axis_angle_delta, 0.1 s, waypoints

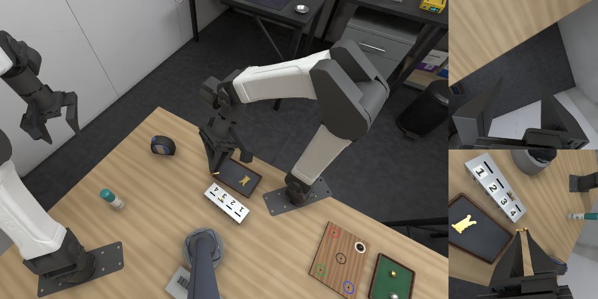R 182 -86 72, -28 53 -80, -7 82 57, 13. L 397 295 108, -4 -1 -100, 3 100 -1, 75. Camera -95 -22 631, 50 -17 -85, -32 -95 0

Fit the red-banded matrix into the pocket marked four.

right position: -2.1 1.5 0.8; rotation: -0.42 0.52 -0.74 32.1; gripper: 0.3
left position: 0.0 0.0 0.0
